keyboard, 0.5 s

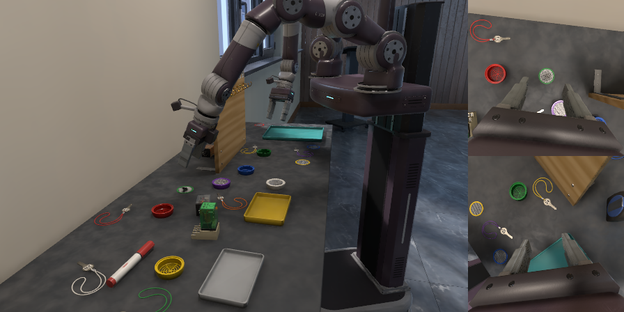R 169 319 1395, -29 90 -32, -72 1 69, 62. L -139 319 907, -40 90 17, 38 0 92, 68. Base. Camera 429, -1 33 94, 100 4 0

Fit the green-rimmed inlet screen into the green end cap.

R> d2 r24 w111 e18 L> a22 f48 w18
